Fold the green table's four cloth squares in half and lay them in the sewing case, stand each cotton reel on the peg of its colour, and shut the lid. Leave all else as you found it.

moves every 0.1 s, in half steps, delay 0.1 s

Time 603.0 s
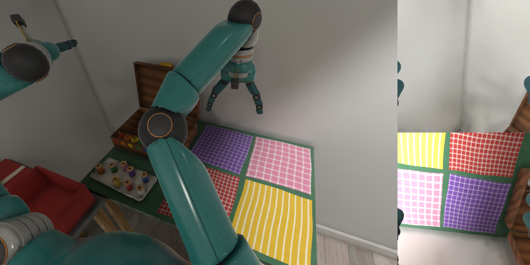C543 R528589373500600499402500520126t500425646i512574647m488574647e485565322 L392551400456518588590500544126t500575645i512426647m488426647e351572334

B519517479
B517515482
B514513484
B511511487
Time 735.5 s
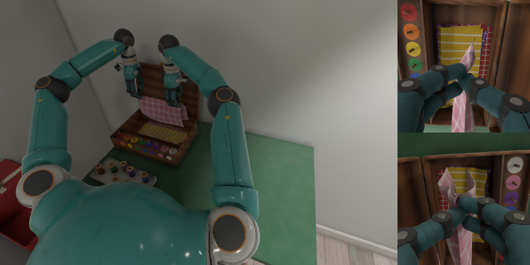C543 R475621426500600500462500407000t500493642i512503644m488505644e514582367 L430621444500600500538500593000t500503645i512494646m488492647e382584392

R492504503
hold
hold
L500500500
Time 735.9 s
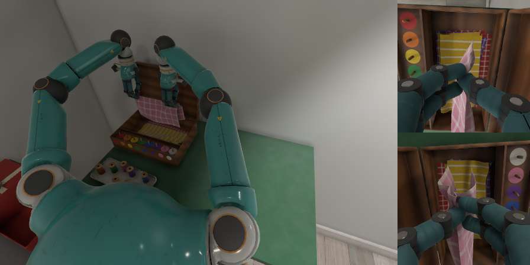C543 R473621427500600500462500407000t500493642i512503644m488505644e513583367 L429622445500600500538500593000t500503645i512494646m488492647e381584392

hold
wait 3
R501506498 L501504498
R503512499 L501512498
R503520499 L500520500502500501500
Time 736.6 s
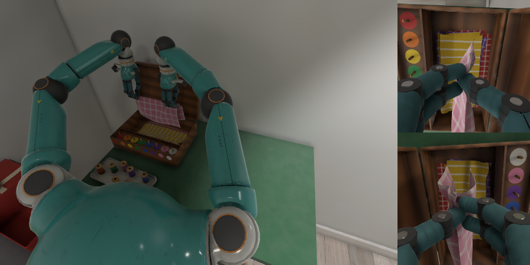C543 R473622427500600500462500407000t500493642i512503644m488505644e514583367 L429622445500600500538500593000t500503645i512494646m488492647e381584392

R500526500503500499500 L500524500
R500528500 L500526500
R501526498 L500526500503500499500
R500526500502500501500 L498528499
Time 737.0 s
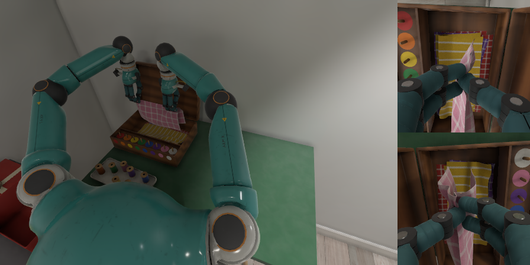C543 R474628427501600501462501407000t500493642i512503644m488505644e518586368 L429628445500600502538498593000t500503645i512494646m488492647e378587392

R500526500503500499500 L497526501503500499500
R502526501503500499500 L499526502503500499500
R501524503503500499500 L501522503503500499500
R503516508505500498500 L503516508505500498500
